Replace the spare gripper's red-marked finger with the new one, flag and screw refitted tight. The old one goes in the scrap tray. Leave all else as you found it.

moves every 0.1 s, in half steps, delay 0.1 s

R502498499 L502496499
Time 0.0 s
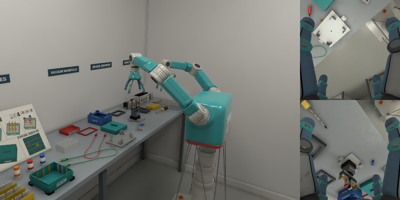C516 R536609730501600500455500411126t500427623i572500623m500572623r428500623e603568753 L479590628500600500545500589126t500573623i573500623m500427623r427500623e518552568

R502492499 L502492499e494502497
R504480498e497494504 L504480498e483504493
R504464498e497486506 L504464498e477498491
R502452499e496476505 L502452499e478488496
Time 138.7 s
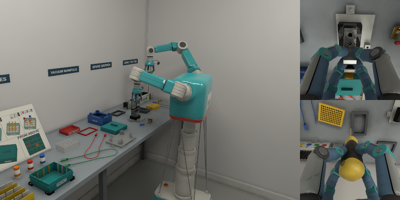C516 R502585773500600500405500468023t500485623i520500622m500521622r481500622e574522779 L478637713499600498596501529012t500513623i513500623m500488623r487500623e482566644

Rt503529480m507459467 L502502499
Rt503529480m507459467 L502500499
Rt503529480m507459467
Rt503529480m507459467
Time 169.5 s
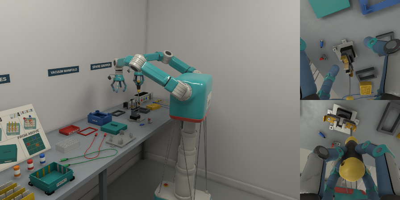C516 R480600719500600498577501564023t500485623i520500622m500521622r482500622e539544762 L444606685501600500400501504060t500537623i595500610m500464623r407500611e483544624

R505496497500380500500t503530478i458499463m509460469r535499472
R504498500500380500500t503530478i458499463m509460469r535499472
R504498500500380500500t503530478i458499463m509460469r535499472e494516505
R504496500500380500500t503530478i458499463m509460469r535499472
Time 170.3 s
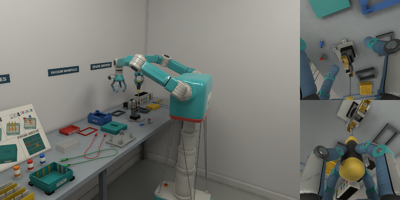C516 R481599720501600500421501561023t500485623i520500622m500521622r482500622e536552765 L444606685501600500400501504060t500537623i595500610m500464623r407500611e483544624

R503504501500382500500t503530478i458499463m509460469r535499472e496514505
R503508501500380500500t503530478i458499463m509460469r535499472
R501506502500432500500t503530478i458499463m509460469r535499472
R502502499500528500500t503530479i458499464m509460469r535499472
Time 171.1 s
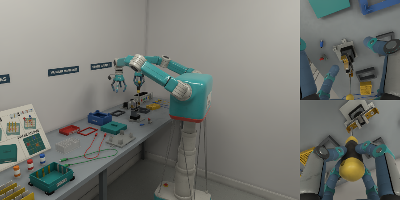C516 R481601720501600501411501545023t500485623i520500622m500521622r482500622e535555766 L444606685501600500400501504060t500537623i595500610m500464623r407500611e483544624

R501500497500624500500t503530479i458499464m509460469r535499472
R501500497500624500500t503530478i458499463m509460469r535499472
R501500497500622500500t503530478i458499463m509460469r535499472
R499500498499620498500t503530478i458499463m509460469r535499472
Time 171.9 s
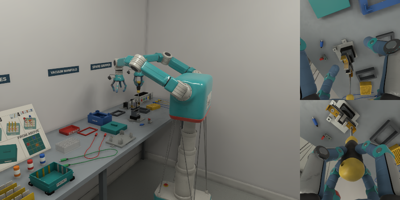C516 R480601719500600499564501577023t500485623i520500622m500521622r482500622e538547763 L444606685501600500400501504060t500537623i595500610m500464623r407500611e483544625

R499500503499622498500t503530479i458499464m509460469r535499472
R501500502500622500500t503530479i458499464m509460469r535499472e509474486
R501500502500620500500t503530479i458499463m509460469r535499472
R503500501500620500500t503530478i458499463m509460469r535499472
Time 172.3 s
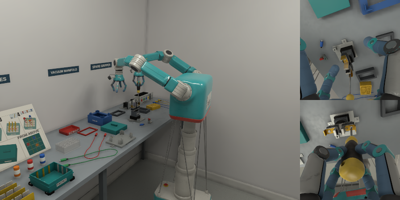C516 R480601720499600499600501498023t500485623i520500622m500521622r482500622e540542761 L444606685501600500400501504060t500537623i595500610m500464623r407500611e483544625

R503500501499620498500t503530478i458499463m509460469r535499472
R503502501500620500500t503530478i458499463m509460469r535499472e511472478
R503502501500620500500t503530479i458499463m509460469r535499472
R505500502500620500500t503530479i458499463m509460469r535499472
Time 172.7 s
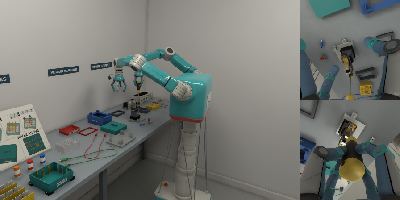C516 R480601720498600500561501421023t500485623i520500622m500521622r482500622e542536757 L444606685501600500400501504060t500537623i595500610m500464623r407500611e483544624

R505500502500620500500t503530479i458499463m509460469r535499472
R504502500498620501500t503530478i458499463m509460469r535499472
R504502500500594500500t503530478i458499463m509460469r535499472
R502500499500546500500t503530478i458499463m509460469r535499472
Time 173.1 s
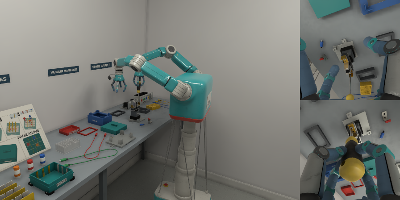C516 R481601721499600501479501402023t500485623i520500622m500521622r482500622e544531752 L444606685501600500400501504060t500537623i595500610m500464623r407500611e483544625

Rt503530478i458499463m509460469r535499472
Rt503530478i458499463m509460469r535499472
Rt503530478i458499463m509460468r535499472
R502496499500472500500t503530478i458499463m509460469r535499472
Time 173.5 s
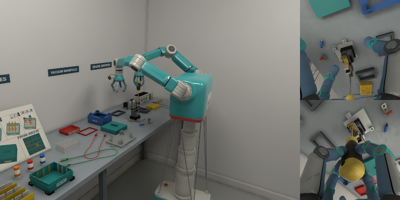C516 R480601721499600501467501405023t500485623i520500622m500521622r482500622e545530750 L444606685501600500400501504060t500537623i595500610m500464623r407500611e483544625

R502488499500424500500t503530478i458499463m509460469r535499472e498508514
R500484500500392500500t503530478i458499463m509460469r535499472
R499488498500382500500t503530478i458499463m509460469r535499472
R499494498500380500500t503530478i458499463m509460469r535499472
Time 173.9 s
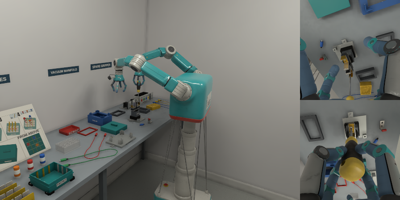C516 R480600721499600500525500403023t500485623i520500622m500521622r482500622e544532753 L444606685501600500400501504060t500537623i595500610m500464623r407500611e483544624

R501496497501380502500t503530478i458499463m509460469r535499472
R501496497501380502500t503530478i458499463m509460469r535499472
R502498495500380500500t503530478i458499463m509460469r535499472
R502498495500380500500t503530478i458499463m509460469r535499472
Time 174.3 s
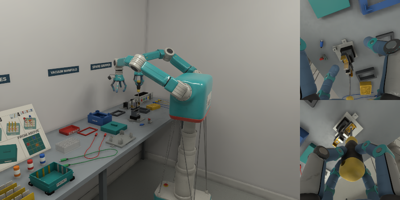C516 R480600720499600499591501459023t500485623i520500622m500521622r482500622e542538759 L444606685501600500400501504060t500537623i595500610m500464623r407500611e483544624

R503496496500380500500t503530478i458499463m509460469r535499472e492520511
R503496496500380500500t503530478i458499463m509460469r535499472
R504496495500380500500t503530478i458499463m509460469r535499472
R505496497501380502500t503530478i458499463m509460469r535499472
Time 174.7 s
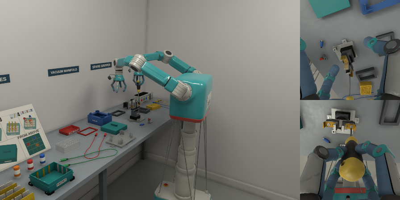C516 R480600719501600498589500545023t500485623i520500622m500521622r482500622e539543761 L444606685501600500400501504060t500537623i595500610m500464623r407500611e483544624

R504498500501380502500t503530478i458499463m509460469r535499472
R506498499500380500500t503530478i458499463m509460469r535499472
R505496497500380500500t503530478i458499463m509460469r535499472e493516504
R504496500500380500500t503530478i458499463m509460469r535499473
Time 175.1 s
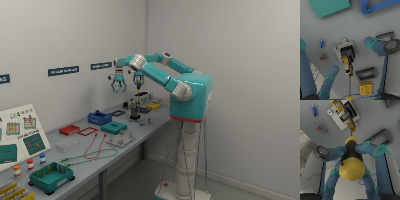C516 R481600719502600499520501598023t500485623i520500622m500521622r482500622e537548764 L444606685501600500400501504060t500537623i595500610m500464623r407500611e483544624

R504498500500380500500t503530478i458499463m509460469r535499473
R504498500500380500500t503530478i458499463m509460469r535499473
R504496500500380500500t503530478i458499463m509460469r535499473
R504498503501380502500t503530478i458499463m509460469r535499473e499510507
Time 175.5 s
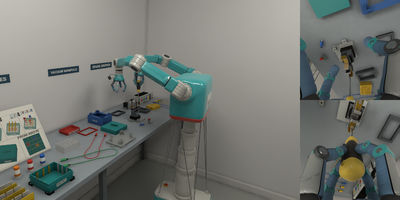C516 R481600719502600500436501577023t500485623i520500622m500521622r482500622e536552765 L444606685501600500400501504060t500537623i595500610m500464623r407500611e483544624

R504500503501380502500t503530478i458499463m509460469r535499473
R504504503500380500500t503530478i458499463m509460469r535499473
R501508502500380500500t503530478i458499463m509460469r535499473
R500508500500434500500t503530478i458499463m509460469r535499473
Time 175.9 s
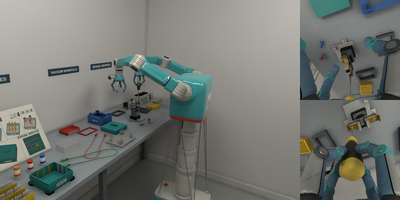C516 R481601720501600501400501499023t500485623i520500622m500521622r482500622e535555766 L444606685501600500400501504060t500537623i595500610m500464623r407500611e483544624

R502506499502528499500t503530478i458499463m509460468r535499472
R504506498502596499500t503530479i458499464m509460469r535499473
R501506497500620500500t503530479i458499463m509460469r535499473
R501506497500622500500t503530479i458499463m509460469r535499473e504484495
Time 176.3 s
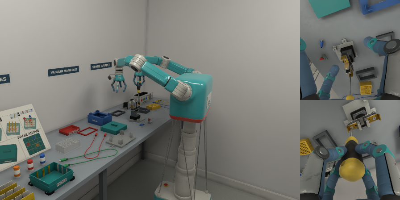C516 R481601720501600501403501524023t500485623i520500622m500521622r482500622e535556766 L444606685501600500400501504060t500537623i595500610m500464623r407500611e483544624

R501506497499624498500t503530479i458499463m509460469r535499473
R499506498499624498500t503530479i458499463m509460469r535499473
R497506499500622500500t503530479i458499463m509460469r535499473
R498506501500622500500t503530479i458499464m509460469r535499473
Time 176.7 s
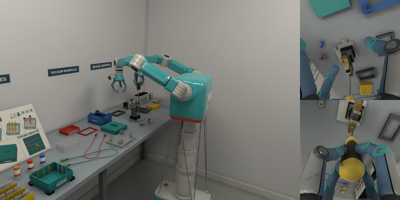C516 R481601719502600500458501591023t500485623i520500622m500521622r482500622e536552765 L444606685501600500400501504060t500537623i595500610m500464623r407500611e483544625

R500506500499624498500t503530479i458499463m509460469r535499473e506480495
R500506500499624498500t503530479i458499463m509460469r535499473
R498506501502624499500t503530478i458499463m509460468r535499472
R498506501502624499500t503530479i458499464m509460469r535499473
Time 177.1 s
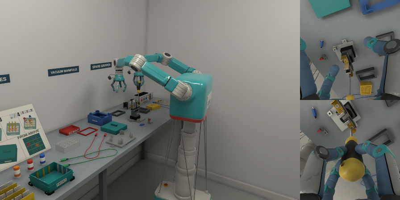C516 R480601719501600498544501590023t500485623i520500622m500521622r482500622e537548764 L444606685501600500400501504060t500537623i595500610m500464623r407500611e483544625

R500506500499622498500t503530479i458499464m509460469r535499473
R501506502499622498500t503530479i458499464m509460469r535499473
R500506504500624500500t503530478i458499463m509460468r535499472e510476488
R502506504500624500500t503530478i458499463m509460468r535499472
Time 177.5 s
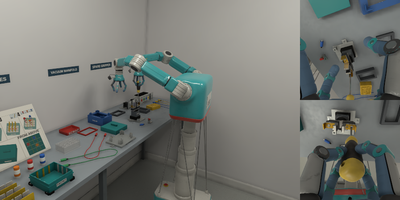C516 R480601719499600498598501522023t500485623i520500622m500521622r482500622e539544762 L444606685501600500400501504060t500537623i595500610m500464623r407500611e483544625

R502506504499622498500t503530479i458499464m509460469r535499473
R502506504499622498500t503530479i458499464m509460469r535499473
R503506501499624498500t503530479i458499463m509460469r535499473e509476479
R504506500499624498500t503530479i458499463m509460469r535499473
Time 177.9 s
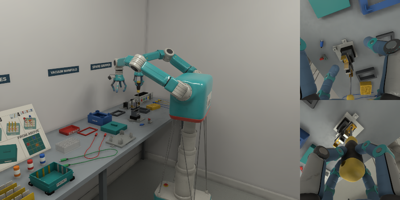C516 R480601720498600499578501438023t500485623i520500622m500521622r482500622e541539759 L444606685501600500400501504060t500537623i595500610m500464623r407500611e483544625

R505506502499624498500t503530478i458499463m509460468r535499472
R504506503500622500500t503530478i458499463m509460468r535499472
R504506503500622500500t503530479i458499464m509460469r535499473
R504506500499596498500t503530479i458499464m509460469r535499473
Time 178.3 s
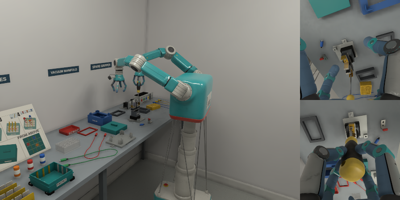C516 R480601721498600501501501400023t500485623i520500622m500521622r482500622e543533754 L444606685501600500400501504060t500537623i595500610m500464623r407500611e483544625

R504506498499550498500t503530479i458499464m509460469r535499473e502490483
Rt503530479i458499463m509460469r535499473
R501506502t503530479i458499463m509460469r535499473
Rt503530478i458499463m509460469r535499473
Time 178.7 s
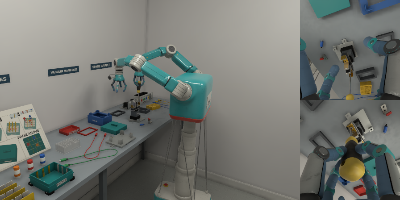C516 R481601720499600501469501405023t500485623i520500622m500521622r482500622e544530751 L444606685501600500400501504060t500537623i595500610m500464623r407500611e483544624

Rt503530479i458499464m509460469r535499473
R502502499500494500500t503530479i458499464m509460469r535499473
R500494500500452500500t503530479i458499463m509460469r535499473
R500486500500408500500t503530479i458499463m509460469r535499473
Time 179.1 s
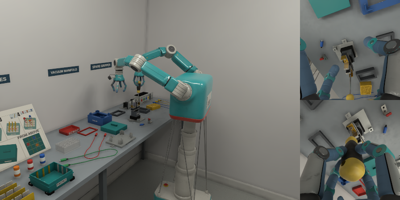C516 R481601720499600501475501403023t500485623i520500622m500521622r482500622e544531751 L444606685501600500400501504060t500537623i595500610m500464623r407500611e483544624

R497486499500386500500t503530478i458499463m509460469r535499473
R499490498501380502500t503530478i458499463m509460469r535499473
R501496497501380502500t503530478i458499463m509460469r535499473
R501496497500380500500t503530478i458499463m509460469r535499473
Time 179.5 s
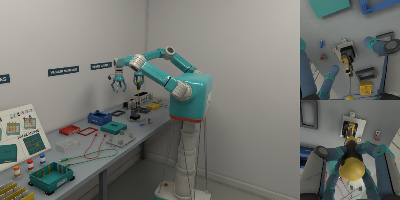C516 R480600720498600500556501417023t500485623i520500622m500521622r482500622e543535756 L444606685501600500400501504060t500537623i595500610m500464623r407500611e483544624

R501498497500380500500t503530478i458499463m509460469r535499473
R501496497500382500500t503530478i458499463m509460469r535499473e490522512
R503496496500380500500t503530478i458499463m509460469r535499473
R503496494500380500500t503530478i458499463m509460469r535499473
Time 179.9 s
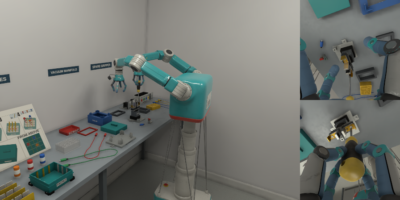C516 R480600720500600498600500491023t500485623i520500622m500521622r482500622e540540760 L444606685501600500400501504060t500537623i595500610m500464623r407500611e483544624

R504498495500380500500t503530478i458499463m509460469r535499473
R505498497501380502500t503530478i458499463m509460469r535499473
R505496497501380502500t503530478i458499463m509460469r535499473
R506496499500380500500t503530478i458499463m509460469r535499473e494516505
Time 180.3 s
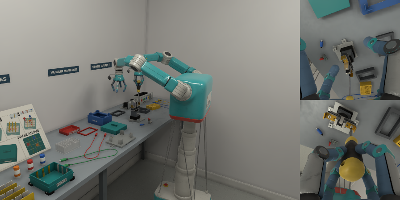C516 R480600719500600499569501572023t500485623i520500622m500521622r482500622e538546763 L444606685501600500400501504060t500537623i595500610m500464623r407500611e483544624

R504496500500380500500t503530478i458499463m509460469r535499473
R504498498500380500500t503530478i458499463m509460469r535499473
R504498500500380500500t503530478i458499463m509460469r535499473
R504498500500380500500t503530478i458499463m509460469r535499473
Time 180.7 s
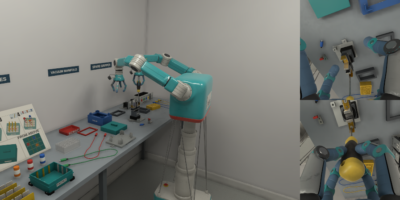C516 R481600719502600499487501599023t500485623i520500622m500521622r482500622e537550764 L444606685501600500400501504060t500537623i595500610m500464623r407500611e483544624

R505496502500380500500t503530478i458499463m509460469r535499473
R505496502501380502500t503530478i458499463m509460469r535499473e498508505
R503498501501380502500t503530478i458499463m509460469r535499473
R501502502500380500500t503530478i458499463m509460469r535499473
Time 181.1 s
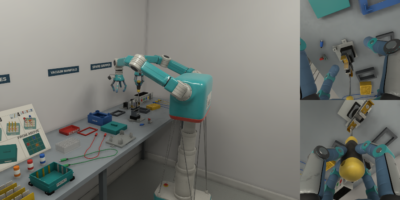C516 R481600720501600501415501552023t500485623i520500622m500521622r482500622e536553765 L444606685501600500400501504060t500537623i595500610m500464623r407500611e483544624

R501508502502380499500t503530478i458499463m509460469r535499473
R501508502500398500500t503530478i458499463m509460469r535499473
R503504501500480500500t503530478i458499463m509460469r535499473
R504502498500568500500t503530478i458499463m509460469r535499473
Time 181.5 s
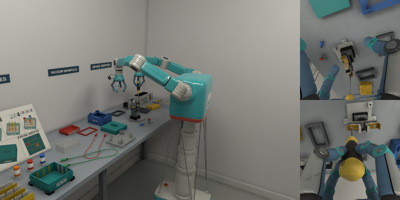C516 R481601720501600501402501479023t500485623i520500622m500521622r482500622e535557766 L444606685501600500400501504060t500537623i595500610m500464623r407500611e483544624

R503502496500612500500t503530478i458499463m509460469r535499473
R501502497500622500500t503530478i458499463m509460469r535499473e504482495
R501502497499622498500t503530478i458499463m509460469r535499473
R501500497499622498500t503530478i458499463m509460469r535499473
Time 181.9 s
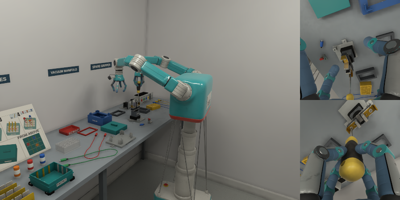C516 R481601720501600501416501555023t500485623i520500622m500521622r482500622e535555766 L444606685501600500400501504060t500537623i595500610m500464623r407500611e483544624

R501500497500622500500t503530478i458499463m509460469r535499473
R501500497500622500500t503530478i458499463m509460469r535499473
R500500500500622500500t503530478i458499463m509460469r535499473e505480493
R500500500499622498500t503530478i458499463m509460469r535499473
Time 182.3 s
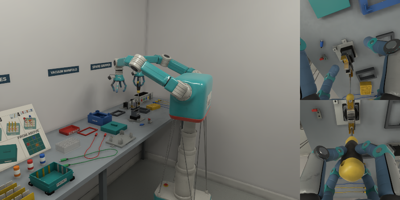C516 R481602719501600499490501600023t500485623i520500622m500521622r482500622e536552765 L444606685501600500400501504060t500537623i595500610m500464623r407500611e483544625

R499500498499622498500t503530478i458499463m509460469r535499473
R498500501500622500500t503530478i458499463m509460469r535499473
R500500500500622500500t503530478i458499463m509460469r535499473
R500500500499620498500t503530479i458499463m509460469r535499473e511476490
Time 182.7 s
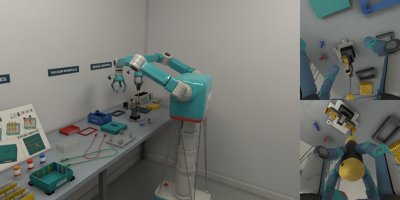C516 R480602719500600499572501569023t500485623i520500622m500521622r482500622e537548764 L444606685501600500400501504060t500537623i595500610m500464623r407500611e483544625

R501500502499620498500t503530478i458499463m509460469r535499473
R501500502500620500500t503530478i458499463m509460469r535499473
R501500502500620500500t503530478i458499463m509460469r535499473
R501500502500622500500t503530478i458499463m509460469r535499473
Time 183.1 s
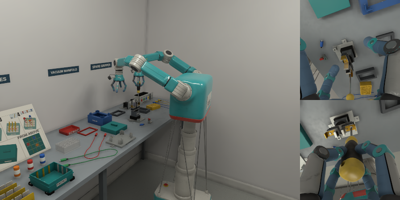C516 R480602720499600499599501488023t500485623i520500622m500521622r482500622e540543761 L444606685501600500400501504060t500537623i595500610m500464623r407500611e483544625

R503500501500620500500t503530478i458499463m509460469r535499473
R504500500500620500500t503530478i458499463m509460469r535499473e512472480
R505500502500620500500t503530478i458499463m509460469r535499473
R505500502498620501500t503530478i458499463m509460469r535499473
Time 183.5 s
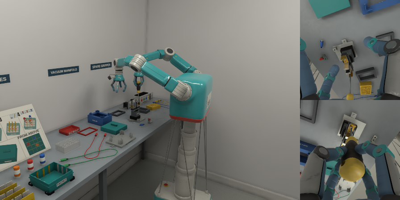C516 R480602720498600500552501415023t500485623i520500622m500521622r482500622e542537758 L444606685501600500400501504060t500537623i595500610m500464623r407500611e483544625

R504500500498620501500t503530478i458499463m509460469r535499473
R503500501500612500500t503530478i458499463m509460469r535499473
R502500499500570500500t503530478i458499463m509460469r535499473
R502500499500526500500t503530478i458499463m509460469r535499473
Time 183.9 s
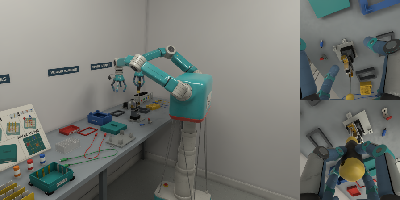C516 R481602721499600501473501404023t500485623i520500622m500521622r482500622e544532753 L444606685501600500400501504060t500537623i595500610m500464623r407500611e483544625

Rt503530478i458499463m509460469r535499473
Rt503530478i458499463m509460469r535499473
R502498499500490500500t503530478i458499463m509460469r535499473
R500492500500450500500t503530478i458499463m509460469r535499473
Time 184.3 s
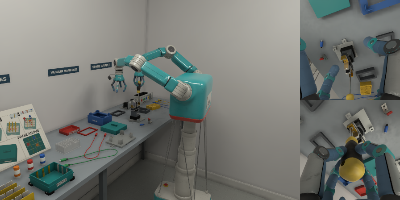C516 R481602721499600501468501405023t500485623i520500622m500521622r482500622e544532752 L444606685501600500400501504060t500537623i595500610m500464623r407500611e483544625

R499486498500406500500t503530478i458499463m509460469r535499473
R499486498500384500500t503530478i458499463m509460469r535499473e493518522
R499492498500380500500t503530478i458499463m509460469r535499473e492520520
R501494497500380500500t503530478i458499463m509460469r535499473
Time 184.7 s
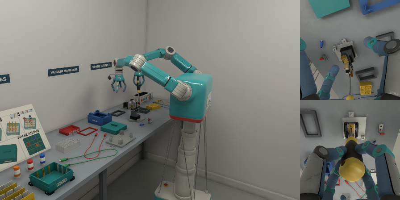C516 R480600720499600500536500407023t500485623i520500622m500521622r482500622e543535756 L444606685501600500400501504060t500537623i595500610m500464623r407500611e483544624

R501496497501380502500t503530478i458499463m509460469r535499473
R501496497501380502500t503530478i458499463m509460469r535499473
R502496495500380500500t503530478i458499463m509460469r535499473
R502496495500380500500t503530478i458499463m509460469r535499473
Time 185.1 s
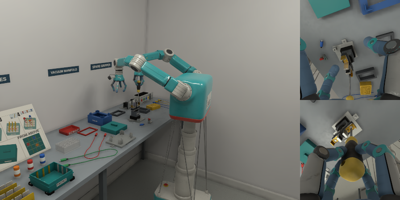C516 R480600720499600499595501469023t500485623i520500622m500521622r482500622e541540760 L444606685501600500400501504060t500537623i595500610m500464623r407500611e483544624

R503498496500380500500t503530478i458499463m509460469r535499473
R504498498500380500500t503530478i458499463m509460469r535499473e493518508
R505496497500380500500t503530478i458499463m509460469r535499473
R505496497501380502500t503530478i458499463m509460469r535499473
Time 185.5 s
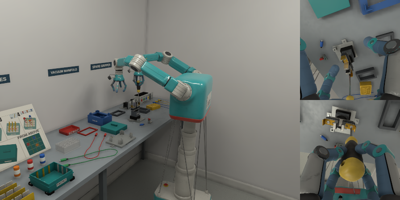C516 R480600720501600498584500555023t500485623i520500622m500521622r482500622e538545762 L444606685501600500400501504060t500537623i595500610m500464623r407500611e483544624

R505498497501380502500t503530478i458499462m509460469r535499473
R504498500500380500500t503530478i458499462m509460469r535499473
R504496500500380500500t503531478i458499463m509460469r535499473
R504496500500380500500t503531478i458499463m509460469r535499473
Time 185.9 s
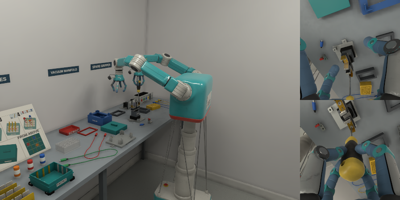C516 R481600719502600499510501600023t500485623i520500622m500521622r482500622e537550764 L444606685501600500400501504060t500537623i595500610m500464623r407500611e483544624

R506496499500380500500t503530478i458499463m509460469r535499473e496510502
R504498500500380500500t503530478i458499462m509460469r535499473
R504496503501380502500t503530478i458499462m509460469r535499473
R504500503501380502500t503531478i458499463m509460469r535499473
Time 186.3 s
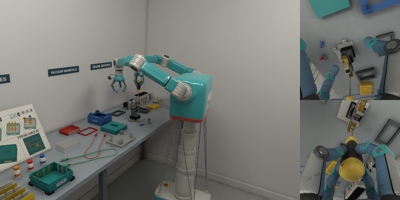C516 R481600720502600500428501570023t500485623i520500622m500521622r482500622e536553765 L444606685501600500400501504060t500537623i595500610m500464623r407500611e483544624

R504502503500380500500t503531478i458499463m509460469r535499473
R503506501502380499500t503530478i458499463m509460469r535499473
R500508500500396500500t503530478i458499462m509460469r535499473
R502504499500480500500t503530478i458499463m509460469r535499473
